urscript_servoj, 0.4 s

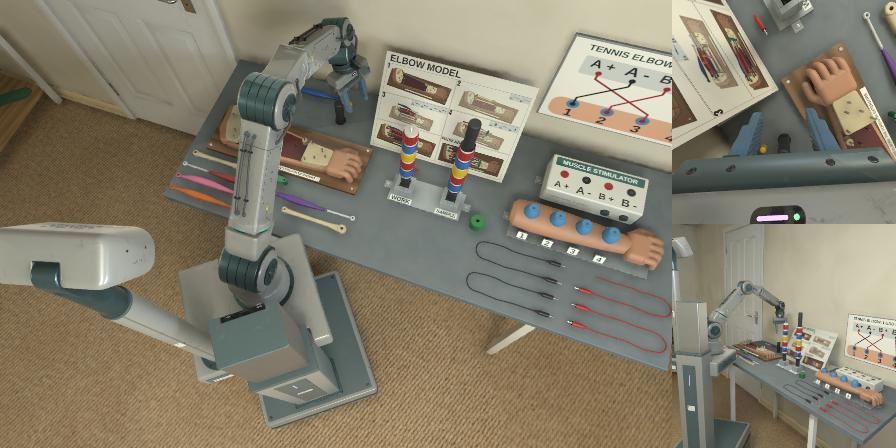R joints 38 37 -2 82 -14 69 -59, 456 -397 206, -25 -11 -96, -42 91 0, 50. Torso joints 506. Base. Camera -359 -167 1324, 39 -5 -92, -30 -95 -8
servoj([0.6611, 0.6507, -0.0432, 1.4226, -0.2412, 1.2013, -1.0226])
rq_move(138)
set_torso([0.506])
set_base([0.000, 0.000, 0.0000])

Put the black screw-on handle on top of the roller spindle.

servoj([0.6933, 0.7556, 0.0670, 1.3838, -0.1040, 1.0272, -1.0768])
set_base([0.000, 0.000, -0.0001])
